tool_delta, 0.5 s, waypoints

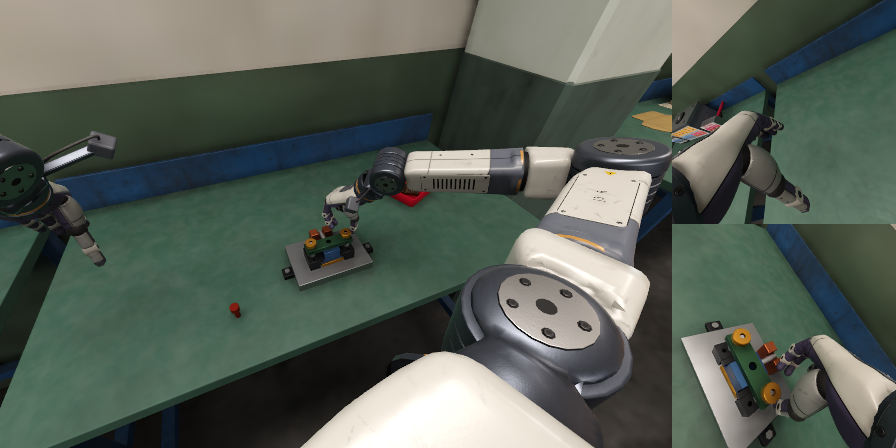R 11 487 511, 0 100 0, -81 0 59, 37, tips 5 18 124, 23 69 125, 6 70 125, -10 41 66, -21 39 60. L -413 333 318, 0 100 0, 72 0 -69, 96, tips 15 12 123, 21 -106 124, 4 -106 125, -13 -107 122, -28 -104 102. Base. Head -46 43. Camera 585, 0 68 73, 100 0 0

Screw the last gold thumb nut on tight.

R530471500500501500490t514509500i500501500m500500500r500500500l500500500 L499500500500500500500 B500500501 E500500
